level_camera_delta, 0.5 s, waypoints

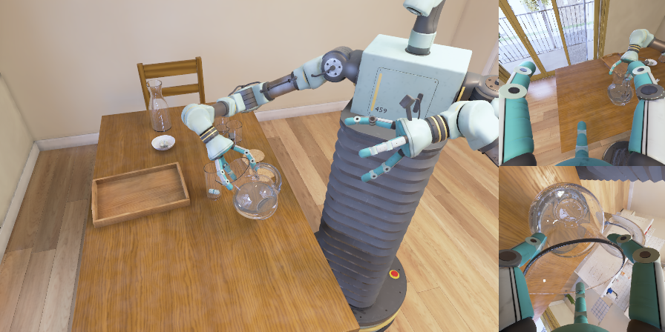R -32 768 871, 60 68 -41, 36 -69 -63, 110, tips 0 -67 146, 48 21 148, -61 31 148. L 259 493 644, -94 35 -2, -16 -39 91, 142, tips 0 82 147, 71 -41 147, -71 -41 147. Camera 1012, 0 64 77, 100 0 0

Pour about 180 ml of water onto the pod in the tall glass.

R482506577492538475485t500527500i467488491m533485501 L501500500500500500500
